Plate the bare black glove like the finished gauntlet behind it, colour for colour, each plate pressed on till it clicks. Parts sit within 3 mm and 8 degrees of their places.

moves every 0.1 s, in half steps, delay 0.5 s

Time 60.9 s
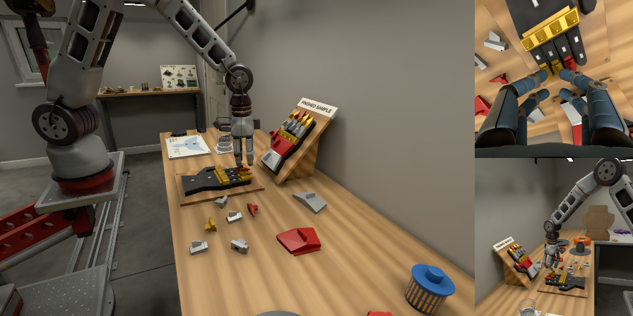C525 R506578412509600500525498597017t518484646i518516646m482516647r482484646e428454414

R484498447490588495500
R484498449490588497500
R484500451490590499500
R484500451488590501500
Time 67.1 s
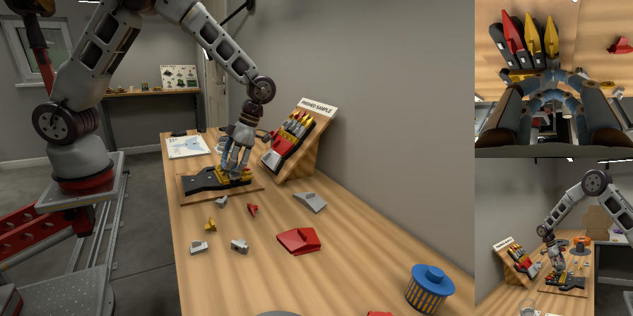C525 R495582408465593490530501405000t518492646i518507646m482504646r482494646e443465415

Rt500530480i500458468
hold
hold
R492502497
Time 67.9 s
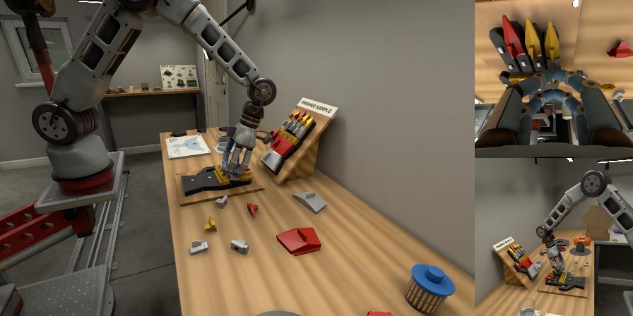C525 R496583408466593490530501405000t518493645i518507645m482504645r482495645e444465415

Rt500517492i500474486m500476486r500523487
hold
Rt500518491
hold
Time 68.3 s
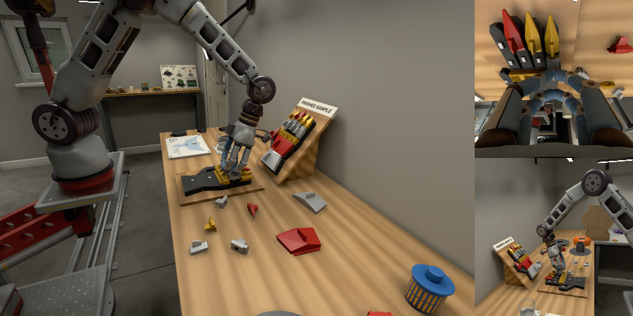C525 R495579407465593490530501405000t518493645i518506646m482504645r482495645e441463415

hold
hold
R498504500503498488500
R498508502504498478500
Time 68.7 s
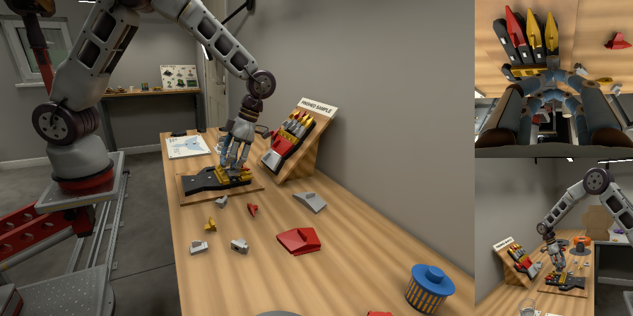C525 R494578407465593490530501405000t518492646i518507646m482504646r482494645e441463415

R498508500503498482500t500520489i500472483m500473483r500525485
R500514500
R500514500
R500514500
R502510500
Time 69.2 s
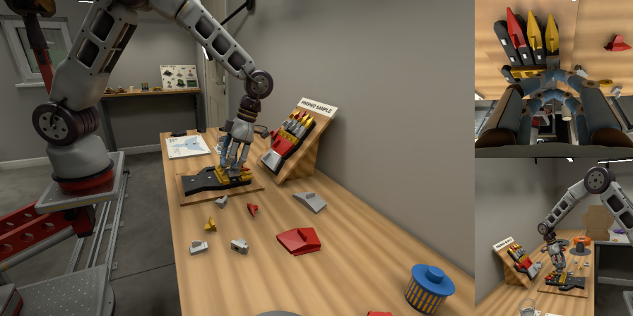C525 R494579408472596491531500405000t518492646i518507646m482504646r482494645e438460414

R504508500
R502506502
R500508502
R500508500
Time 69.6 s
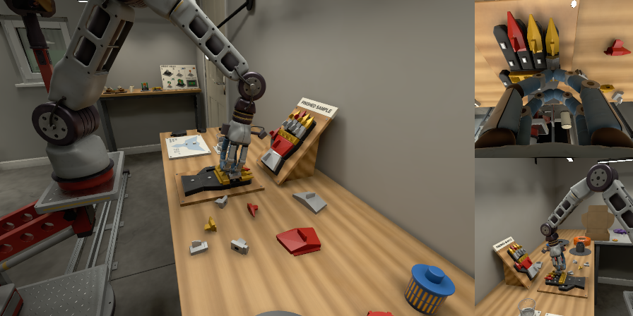C525 R494581408475596491531500405000t518492646i518507646m482504646r482494645e438461414

R500508500
R500506500
hold
Rt500523487i500468480m500470480r500529481
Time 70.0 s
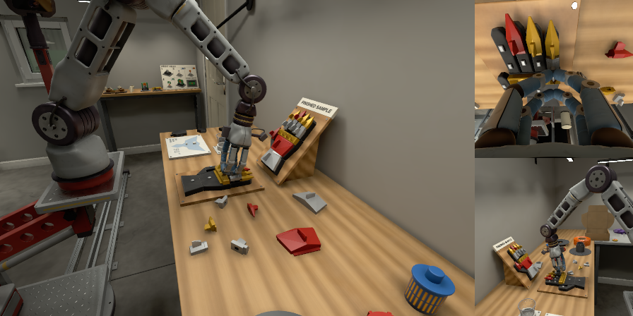C525 R495583408475596491531500405000t518492646i518507646m482504646r482494645e439461414

Rt501526484i500465475m500466475r500533477
Rt501528481i500461471m500463471r500536473
Rt500531479i500458467m500460467r500539469
R500504500
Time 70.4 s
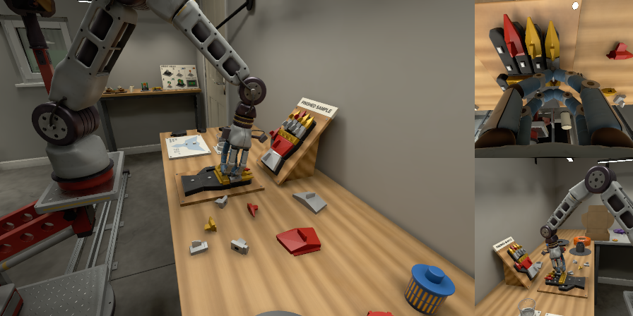C525 R495584408475596491531500405000t518492646i518507646m482504646r482494645e439462414

R498512500t500530480
R496520500
R496528498
R496532498
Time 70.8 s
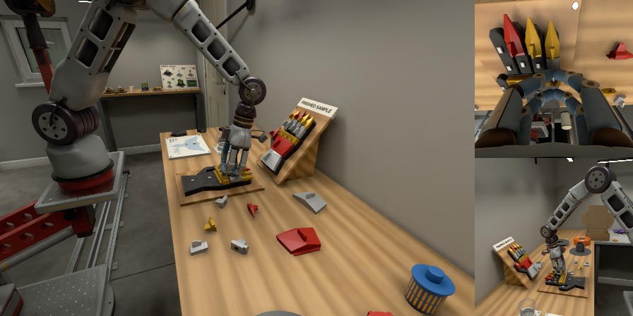C525 R495584408475597491531500405000t518493646i518507646m482504645r482495645e439462414

R494532498500500502500
R496532500
hold
hold
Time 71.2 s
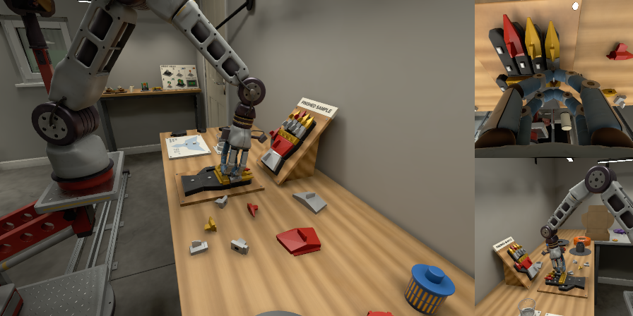C525 R495585408476597492531499405000t518493645i518507645m482504645r482495645e439462414

R498520498
R500510500
R500504500
R500500500
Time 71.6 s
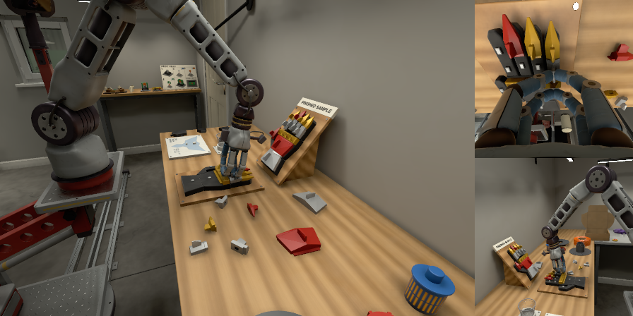C525 R495585408478597492531499405000t517493645i518508645m482504645r482495645e439462414

R502498500
R502496500
hold
R502496502
hold
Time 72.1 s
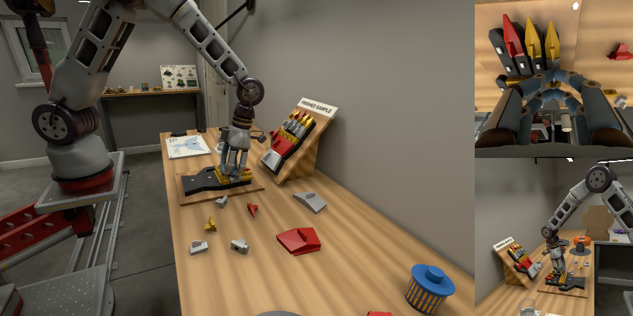C525 R495585408477597492531500405000t518493645i518507645m482504645r482495645e439461414

hold
Rt500516492i500476487m500477487r500522488
Rt500499500i500499500m500499500r500501500
R500496500i500501500m500501500r500499500
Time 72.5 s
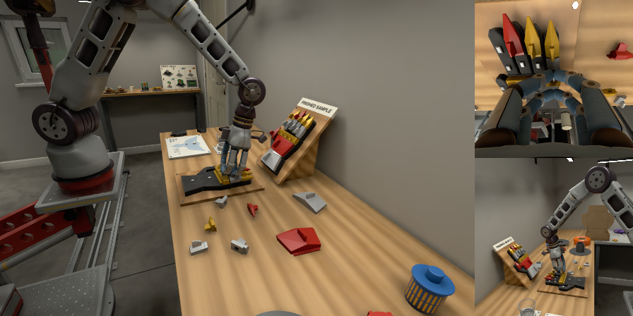C525 R495584408475597492531500405000t518493645i518507645m482504645r482495645e439462414

hold
Rt500500499m500500499r500500499
Rt500499499i500500499m500500499
Rt500497500i500502500m500502500r500498500
Ri500502499
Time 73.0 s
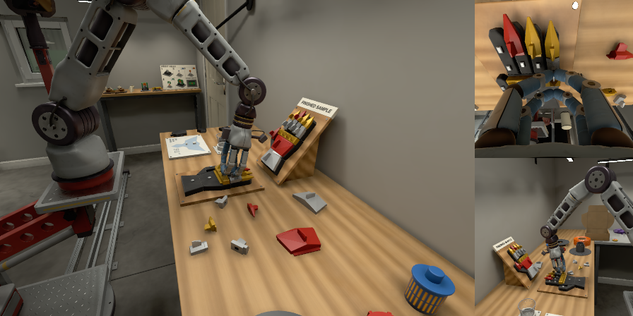C525 R495584408475597491531500405002t518491646i518509647m482506646r482493646e439462414

Rt500499501i500502500r500498500
Rt500499501i500502500m500505500r500497500
R500488500500502500500t500496501i500505501m500507501r500495501
R500466498500506500500t501492501i500508501m500510501r500491501
R493458484500518500500t501491501i500509501m500510501r500491501
R483470463500532500500t500494500m500507500r500493500
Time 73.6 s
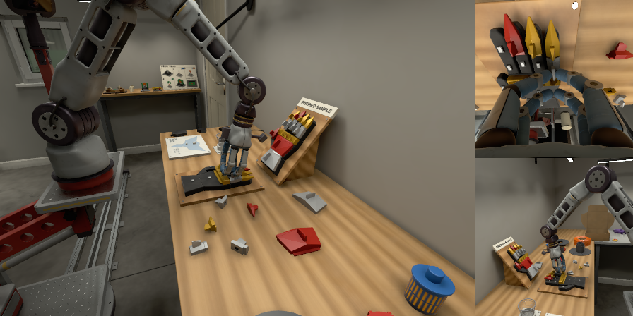C525 R495584408475597492531500405006t518489645i518511646m482508646r482490646e439461414

R475484438500550500500r500496500
R468494418500570500500
R463500410500584500500
R465500410500588500500
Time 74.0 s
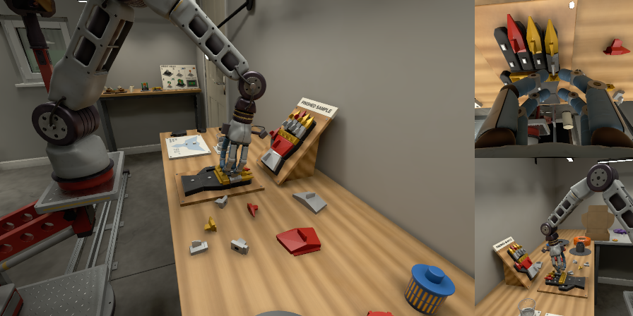C525 R494578406475597493525500403021t519481647i518518647m482517647r482482647e436459413

R467500410500590500500
R467500408500590500500
R470508412500584500500
R474522422500572500500
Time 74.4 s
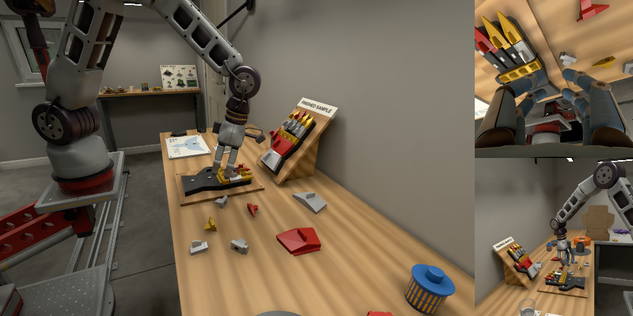C525 R488576391475597506478500403027t518479647i518521647m482521647r482479647e431457403

R482536443498552500500
R492542471498534500500
R499536490500518500500
R500520498500508500500
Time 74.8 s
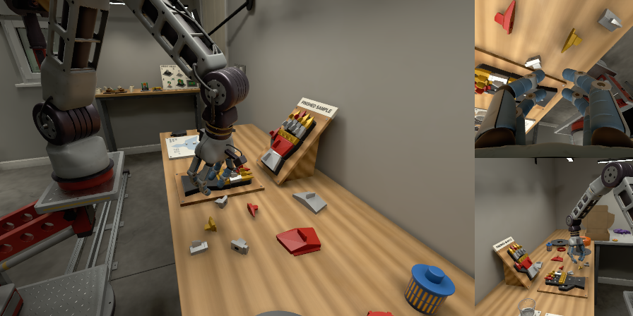C525 R481577372483597520423500436027t518479647i518521647m482521647r482479647e426456391

hold
hold
R500500500
hold
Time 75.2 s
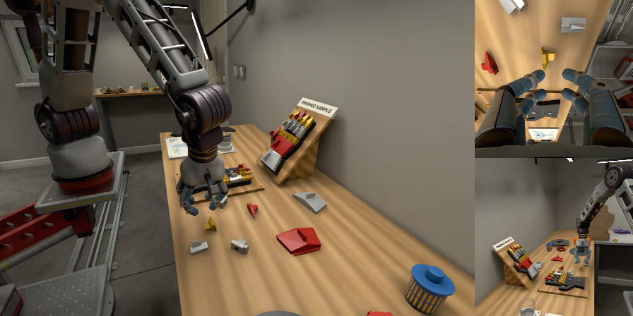C525 R479584364490596524408500461027t518479647i518521647m482521647r482479647e427459384

hold
R504506498
R508512493
R506520496
R502524498
R500524500
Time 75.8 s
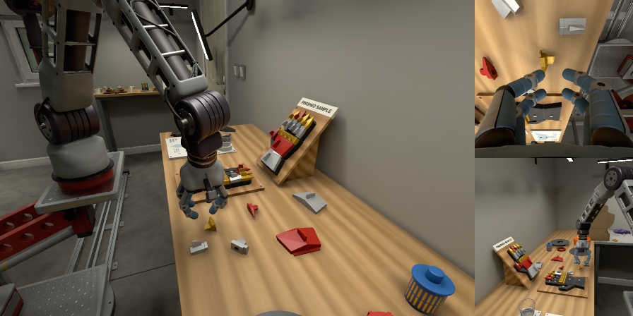C525 R479585365490597524408500462027t518479647i518521647m482521647r482479647e427459384

R500520500
R500512500
R502506500
R506504504
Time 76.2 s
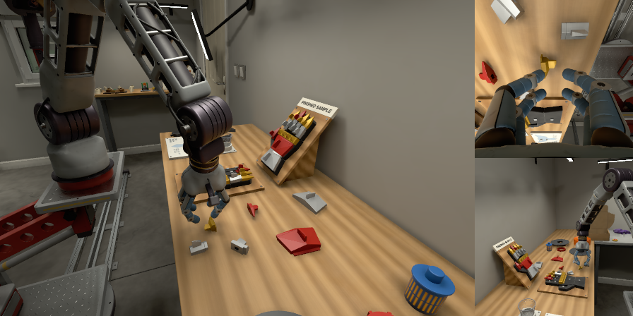C525 R480589364490597524408500462027t518479647i518521647m482521647r482479647e429461382

R512504505
R515506507
R515506507t501498501
R515504507
